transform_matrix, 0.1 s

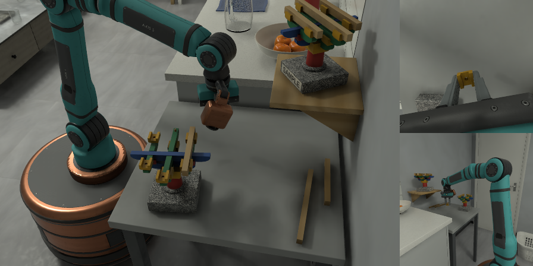R 646 -252 111, -1 -1 -100, 96 29 -1, 27. Base. Camera 762 -1138 805, -15 76 -64, 99 14 -7
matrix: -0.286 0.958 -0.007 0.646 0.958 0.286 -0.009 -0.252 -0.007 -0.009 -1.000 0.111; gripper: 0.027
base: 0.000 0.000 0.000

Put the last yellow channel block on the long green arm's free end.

matrix: -0.193 0.981 -0.009 0.608 0.981 0.193 -0.007 -0.291 -0.006 -0.010 -1.000 0.154; gripper: 0.000
